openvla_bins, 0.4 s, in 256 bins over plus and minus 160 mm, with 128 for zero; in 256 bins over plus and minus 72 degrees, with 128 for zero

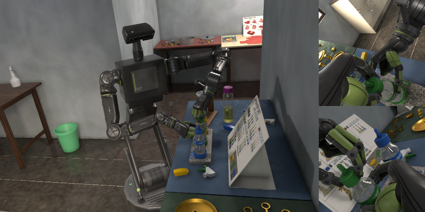R 220 129 1440, 96 17 21, 13 39 -91, 47, tips 15 13 124, 24 75 125, 6 75 125, -10 43 56, -22 42 51. L 220 68 1418, 13 90 41, 75 -36 55, 27, tips 15 -26 124, 23 -68 125, 6 -69 125, -10 -43 56, -22 -42 51. Base. Camera 1642, -11 -90 -41

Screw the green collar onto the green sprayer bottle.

128 128 128 128 128 128 84 128 127 129 128 128 128 128 128 128 128 128 128 128 128 128 128 129 128 138 195 159 34 128 128 128 128 128 128 128 128 128 128 128 128 128 128 128 128 128 128
